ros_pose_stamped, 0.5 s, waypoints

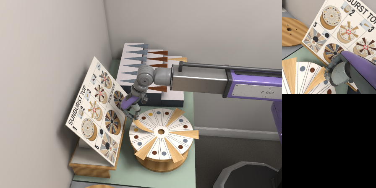R 767 67 217, -26 4 -96, 96 9 -26, 0, tips 15 41 121, 23 53 120, 7 51 123, -8 28 64, -17 31 57. Base. Camera 602 826 1109, 12 -71 -69, -99 -13 -4
pose: {position: {x: 0.7668, y: 0.0667, z: 0.2175}, orientation: {x: -0.671, y: -0.730, z: 0.074, w: 0.111}}
gripper: {position: 0.0000}
thumb: {thumb_x: 0.0150, thumb_y: 0.0412, thumb_z: 0.1215}
index: {index_x: 0.0227, index_y: 0.0534, index_z: 0.1204}
middle: {middle_x: 0.0066, middle_y: 0.0508, middle_z: 0.1231}
ring: {ring_x: -0.0076, ring_y: 0.0283, ring_z: 0.0642}
little: {little_x: -0.0170, little_y: 0.0310, little_z: 0.0567}
base: {forward: 0.0000, left: 0.0000, turn_left: 0.000}

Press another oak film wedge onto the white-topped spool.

pose: {position: {x: 0.7750, y: 0.0656, z: 0.2065}, orientation: {x: -0.656, y: -0.743, z: 0.084, w: 0.103}}
thumb: {thumb_x: 0.0152, thumb_y: 0.0532, thumb_z: 0.1165}
index: {index_x: 0.0217, index_y: 0.0482, index_z: 0.1185}
middle: {middle_x: 0.0053, middle_y: 0.0419, middle_z: 0.1184}
ring: {ring_x: -0.0077, ring_y: 0.0283, ring_z: 0.0628}
little: {little_x: -0.0165, little_y: 0.0311, little_z: 0.0574}
